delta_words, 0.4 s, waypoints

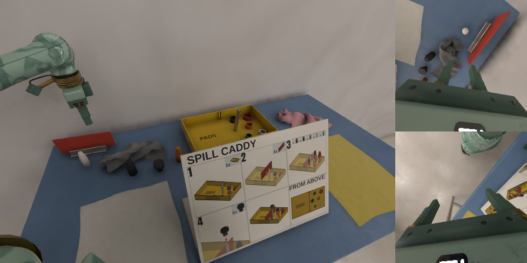R 379 334 12, 0 100 0, -90 0 43, 110. L -369 359 481, -1 100 -1, -53 0 85, 39. Base. Head 26 41. Camera 565, 0 66 75, 100 0 0

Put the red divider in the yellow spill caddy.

L left 71 down 37 away 25 cw 18 B500500500 E500500
